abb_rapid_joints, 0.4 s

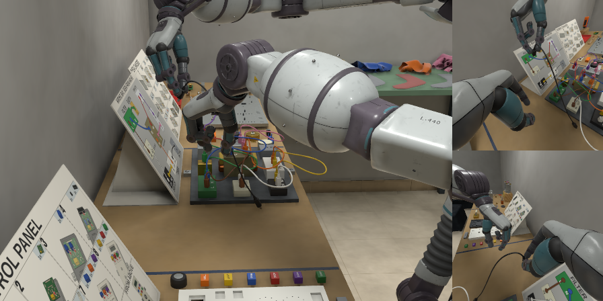R joints 87 41 -77 88 106 -61 -7, 711 -56 312, -29 21 -93, 59 81 0, 0, tips 22 46 153, 24 73 156, 9 56 78. L joints 57 47 -53 111 67 -61 28, 632 83 212, -17 -29 -94, -87 50 0, 11, tips 22 -36 153, 24 -80 155, 9 -54 93. Torso joints 559. Base. Camera 658 1147 582, -4 -94 -34, -100 5 0
T_ROB_R: MoveAbsJ [87.1,40.9,-77.1,87.9,106.0,-60.6,-7.1], vmax, fine, tool0;
T_ROB_R: g_MoveTo 0.0;
T_ROB_R: Set_thumb [21.8,46.2,152.6];
T_ROB_R: Set_index [23.8,73.3,155.5];
T_ROB_R: Set_middle [8.9,55.6,78.3];
T_ROB_L: MoveAbsJ [57.3,47.4,-53.5,110.6,67.3,-60.8,28.0], vmax, fine, tool0;
T_ROB_L: g_MoveTo 10.8;
T_ROB_L: Set_thumb [21.6,-36.0,153.2];
T_ROB_L: Set_index [23.5,-80.1,154.9];
T_ROB_L: Set_middle [8.7,-54.3,92.8];
Set_torso [559.5];
Set_base [0.0,0.0,0.0];

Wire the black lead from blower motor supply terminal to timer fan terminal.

T_ROB_R: MoveAbsJ [83.7,47.7,-74.5,94.5,114.7,-57.0,3.2], vmax, fine, tool0;
T_ROB_R: Set_thumb [22.6,55.2,149.8];
T_ROB_R: Set_index [25.5,61.3,151.9];
T_ROB_R: Set_middle [8.9,55.6,78.2];
T_ROB_L: MoveAbsJ [56.3,44.2,-55.1,109.8,63.3,-60.3,30.2], vmax, fine, tool0;
T_ROB_L: g_MoveTo 10.9;
T_ROB_L: Set_thumb [21.7,-35.4,153.2];
T_ROB_L: Set_index [23.4,-80.4,154.9];
T_ROB_L: Set_middle [8.7,-54.5,92.0];
Set_torso [560.3];
Set_base [0.0,0.1,0.0];
